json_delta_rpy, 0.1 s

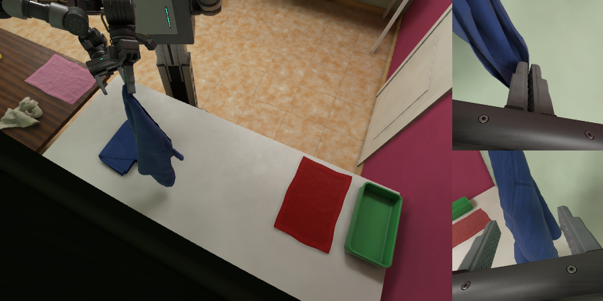R 532 -79 568, 85 46 -26, 47 -88 0, 70. L 676 50 719, 81 7 -58, 46 55 70, 3. Base. Camera 1158 307 1272, -45 2 -89, 2 100 1

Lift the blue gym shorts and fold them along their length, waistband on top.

{"left": {"position": {"x": -1.3, "y": 0.5, "z": -0.6}, "rotation": {"roll": -1.8, "pitch": 1.8, "yaw": 1.4}, "grip": 0.02}}
